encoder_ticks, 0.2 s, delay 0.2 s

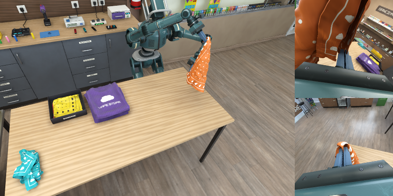R joints 127 -4 -83 37 -87 69 19, 627 68 553, 73 38 -58, 47 -88 1, 3. L joints 86 48 -89 101 76 -7 29, 594 53 280, 61 -78 -13, -73 -62 29, 2. Torso joints 352. Base. Camera 1435 -766 1102, -61 33 -72, 42 90 6
3490,2006,1104,2469,1053,2833,2263,3,3032,2590,1038,3199,2909,1971,2375,2,352,0,0,2048

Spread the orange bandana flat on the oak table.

3496,2033,1097,2508,1049,2847,2335,0,3087,2613,982,3219,3049,1969,2225,0,352,0,0,2048
